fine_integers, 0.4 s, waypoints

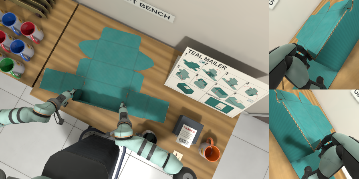R 442 -122 92, -1 0 -100, 95 32 0, 30, tips 13 10 91, 13 68 92, 6 37 62. L 431 163 91, -1 0 -100, -97 24 1, 30, tips 13 -10 91, 13 -68 91, 5 -37 62. Base. Camera 478 -181 1090, 10 4 -99, 31 -95 -1
44236,-12190,9207,-18307,-25446,17,3025,1258,974,9107,1283,6816,9155,554,3704,6181,43146,16308,9061,19340,-24691,-62,2989,1276,-998,9071,1286,-6803,9141,548,-3690,6208,0,0,0

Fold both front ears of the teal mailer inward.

44378,-9995,9063,-18808,-25191,-11,3036,1256,1038,9124,1280,6865,9158,555,3705,6192,43499,13961,8974,19846,-24369,-20,2988,1262,-1020,9133,1235,-6888,9154,549,-3691,6220,-32,-9,6
